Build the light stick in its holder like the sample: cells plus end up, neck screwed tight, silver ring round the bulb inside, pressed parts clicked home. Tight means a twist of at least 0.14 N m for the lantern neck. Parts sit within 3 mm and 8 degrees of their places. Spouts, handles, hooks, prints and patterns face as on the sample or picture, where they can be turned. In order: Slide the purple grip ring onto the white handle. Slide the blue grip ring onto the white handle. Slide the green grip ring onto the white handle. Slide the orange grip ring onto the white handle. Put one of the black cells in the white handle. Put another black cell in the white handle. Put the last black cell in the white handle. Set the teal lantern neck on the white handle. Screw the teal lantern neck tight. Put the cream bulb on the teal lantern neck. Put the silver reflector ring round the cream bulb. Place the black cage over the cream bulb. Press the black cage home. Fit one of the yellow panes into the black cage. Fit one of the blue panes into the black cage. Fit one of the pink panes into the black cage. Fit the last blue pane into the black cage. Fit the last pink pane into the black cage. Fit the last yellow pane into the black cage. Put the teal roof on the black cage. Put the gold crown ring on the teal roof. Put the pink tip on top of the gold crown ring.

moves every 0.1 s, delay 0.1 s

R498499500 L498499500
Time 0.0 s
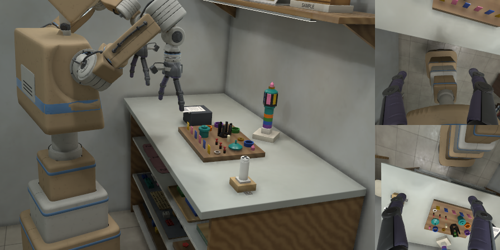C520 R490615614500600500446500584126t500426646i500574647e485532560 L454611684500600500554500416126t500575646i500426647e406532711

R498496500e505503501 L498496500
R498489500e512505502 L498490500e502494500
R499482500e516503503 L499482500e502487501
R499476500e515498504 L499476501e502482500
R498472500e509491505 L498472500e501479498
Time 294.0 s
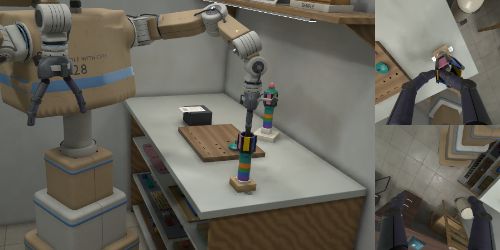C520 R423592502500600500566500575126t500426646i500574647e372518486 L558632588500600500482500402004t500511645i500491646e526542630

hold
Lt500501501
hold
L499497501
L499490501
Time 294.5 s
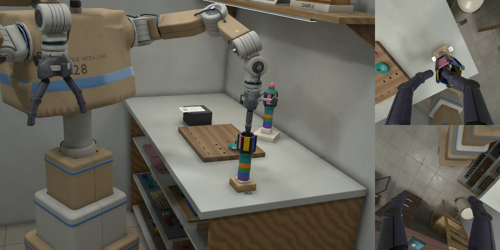C520 R423592502500600500566500575126t500426646i500574647e372518486 L558632588500600500482500402016t500517646i500484646e526542630

L499482503
L498477512500499500500
L497477525500498500500
L498489540500497500500
L498504550500496500500
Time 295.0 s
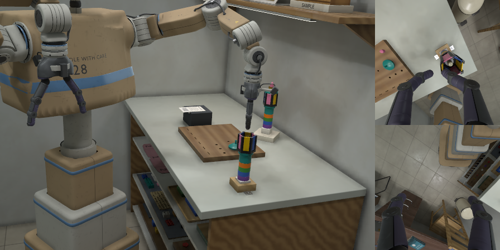C520 R423592502500600500566500575126t500426646i500574647e372518486 L558623593500600500483500401016t500517646i500484646e527537637

L498517552500496500500
L498524548500497501500
L498528547501497501500
L498528546501497500500e499520537
L497528547500497499500e497523536
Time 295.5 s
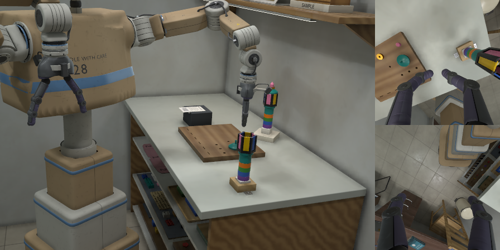C520 R423592502500600500566500575126t500426646i500574647e372518486 L558632619500600499489499401016t500517646i500484646e529541661

L497528548500497500500e494523536
L498527547500497500500e492522533
L498527545501497500500e492522529
L498523540501497499500e491519523
L498520535e492515519
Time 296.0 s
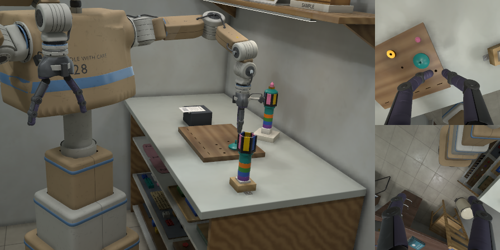C520 R423592502500600500566500575126t500426646i500574647e372518486 L558648645499600500495500400016t500517646i500484646e526554680

L498514525500498500500e493510511
L499508516
L499503507
L498499502
hold
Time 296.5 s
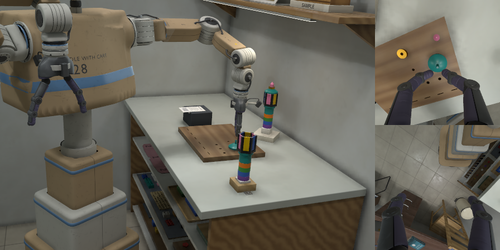C520 R423592502500600500566500575126t500426646i500574647e372518486 L558656657500600500498500400016t500517646i500484646e523559687

hold
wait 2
L499498499
L499498498
hold
hold
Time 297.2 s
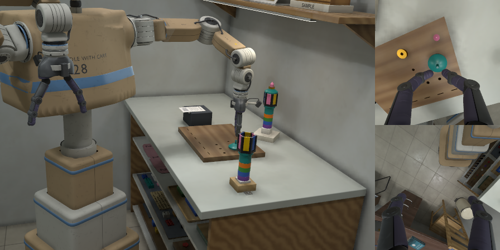C520 R423592502500600500566500575126t500426646i500574647e372518486 L558656657500600500498500400016t500517646i500484646e523559687

hold
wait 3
L499504500
L499510500
L499513500
L498513500
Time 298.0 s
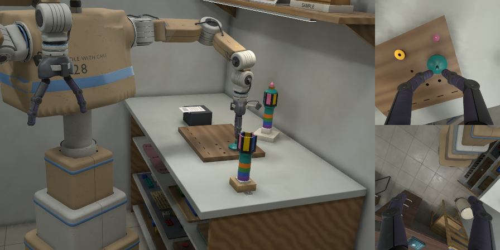C520 R423592502500600500566500575126t500426646i500574647e372518486 L558659657500600500498500400016t500517646i500484646e523559686

L498512500500500499500
L499509500
L499505500
hold
hold
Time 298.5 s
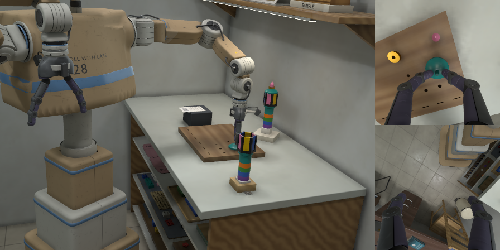C520 R423592502500600500566500575126t500426646i500574647e372518486 L558665657500600500498500400016t500517646i500484646e524562684

L498498500
Lt500494500i500504501
hold
Lt500494499i500504500
Lt500494500i500506500
Lt500495500i500506500
Lt500494497i500510496
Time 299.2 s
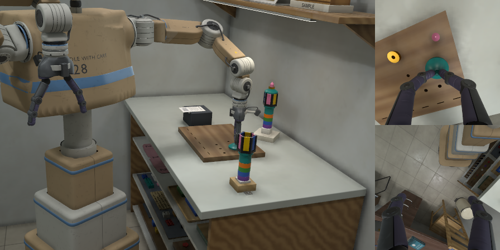C520 R423592502500600500566500575126t500426646i500574647e372518486 L558665657500600500498500400006t500510646i500488647e524562684

Lt500479487i500532480
Lt500467476i500546461
L499497500t500464472i500549455
L499492500t500466476i500547460
L498485498t500476484i500537472
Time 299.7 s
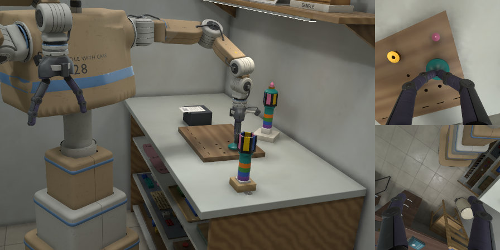C520 R423592502500600500566500575126t500426646i500574647e372518486 L558665657500600500498500400000t500503643i500495644e524562684

L497478489t500474482i500539469
L496472479t500502504i500500503
L494468468t500502503i500501502
L493467459t500500502i500502501
L492467457t500485492i500524487
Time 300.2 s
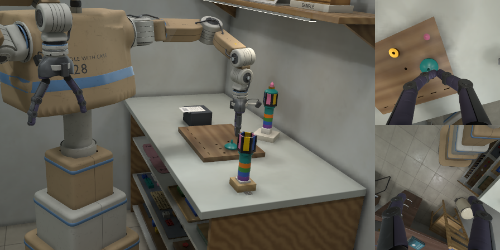C520 R423592502500600500566500575126t500426646i500574647e372518486 L557653648501600500498500400000t500506646i500492647e524558684

L493469460t500488494i500518491
L495480475t500495498i500508497
Lt500498499i500505498
Lt500498499i500505498
Lt500498498
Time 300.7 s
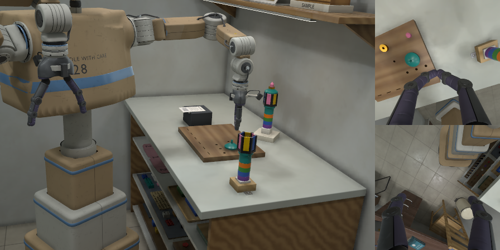C520 R423592502500600500566500575126t500426646i500574647e372518486 L554641632501600500498500400000t500506646i500493647e528553675

hold
Li500505497
L498501504500495499500t500500499i500502498
L498505511501489498500t500506500i500495500
L497509519502481496500t500511500i500490500
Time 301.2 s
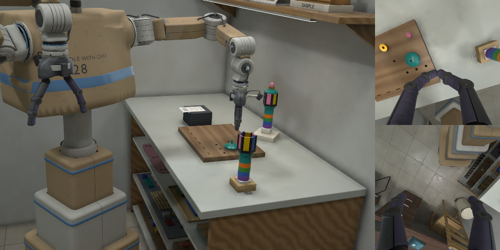C520 R423592502500600500566500575126t500426646i500574647e372518486 L554642633501600500501500400000t500507645i500494646e528553676

L497514525502474495500i500490501
L497516528502470494500
L497516529503469494500i500497500
L497515528503471495500
L497515526503472495500t500499501
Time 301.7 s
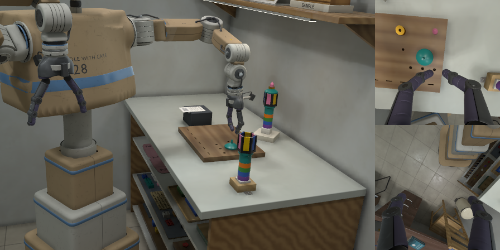C520 R423592502500600500566500575126t500426646i500574647e372518486 L554650646508599506547502412017t500518646i500484647e524558684

L498511521502478495500
L498506514501485497500i500501500
L498503508501492498500
hold
L499498500500500500500
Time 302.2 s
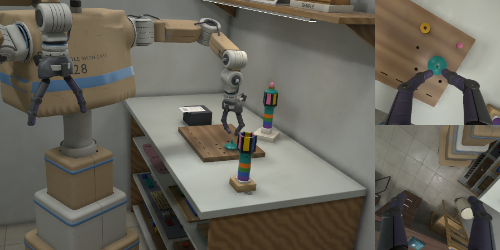C520 R423592502500600500566500575126t500426646i500574647e372518486 L553656657512599513575500434016t500517646i500484647e523560687

hold
hold
hold
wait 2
L498504500
L499511500
